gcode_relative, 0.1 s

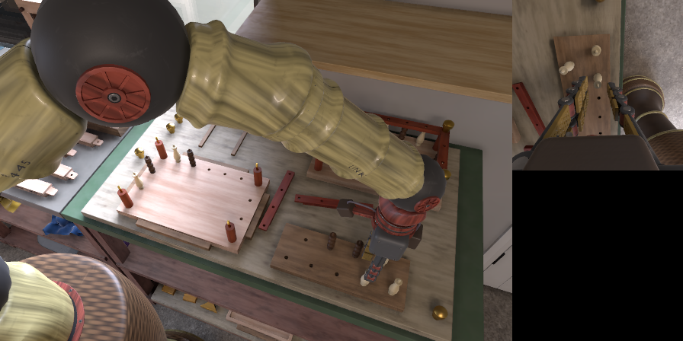R 233 -607 936, 0 0 -100, -97 26 0, 32. Camera -93 -439 1623, 62 11 -77, 11 -99 -5

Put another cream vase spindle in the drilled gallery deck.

G91 G1 X0.2 Y-0.1 Z-9.0
